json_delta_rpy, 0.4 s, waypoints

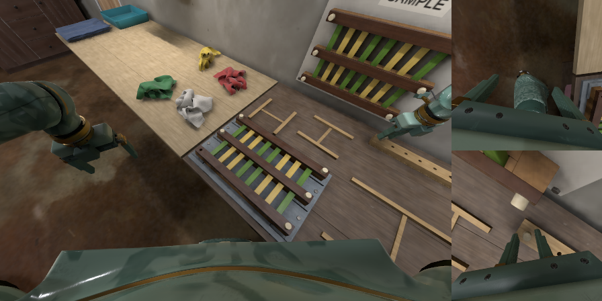R 498 -644 54, 17 -1 -98, -2 -100 0, 32. L 376 323 128, 0 0 -100, 39 -92 0, 110. Base. Camera 153 -2 518, 54 -2 -84, -3 -100 0

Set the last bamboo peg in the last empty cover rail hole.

{"right": {"position": {"x": 0.4, "y": -0.1, "z": -5.5}, "rotation": {"roll": -0.5, "pitch": 0.0, "yaw": 0.0}}, "left": {"position": {"x": 0.0, "y": -0.2, "z": -0.5}, "rotation": {"roll": 0.1, "pitch": 0.3, "yaw": -0.6}}}
